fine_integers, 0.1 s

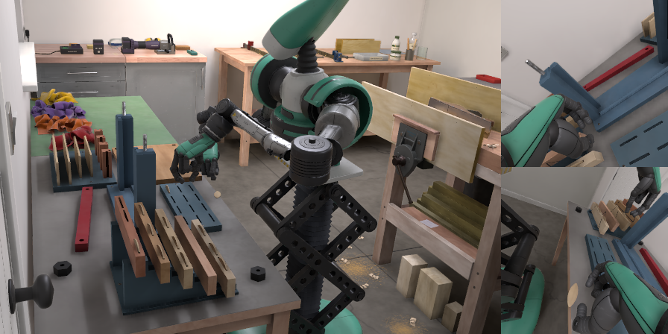R 276 -152 54, -16 9 -98, 44 90 1, 18, tips 16 24 106, 17 70 108, 6 43 75, -10 40 66, -22 39 60. L 446 102 176, 5 -1 -100, -100 -2 -5, 16, tips 15 -31 124, 24 -62 125, 6 -62 125, -10 -40 66, -21 -39 59. Base. Camera 794 1398 737, -36 -86 -36, -93 36 6
27597,-15178,5351,-6679,-28884,-757,1834,1648,2350,10647,1676,7039,10798,623,4329,7473,-976,4010,6616,-2154,3891,5981,44644,10195,17650,-22210,21780,-662,1593,1483,-3127,12415,2383,-6222,12512,612,-6217,12546,-965,-3996,6588,-2096,-3911,5939,0,0,0

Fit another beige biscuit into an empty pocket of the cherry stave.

25836,-12967,3545,-5317,-29004,-816,1844,1653,2342,10648,1688,7112,10745,623,4377,7469,-979,3997,6646,-2134,3883,6001,44656,10190,17643,-22211,21783,-663,1605,1476,-3152,12411,2383,-6201,12506,614,-6242,12477,-970,-3986,6586,-2148,-3920,5893,0,-8,0
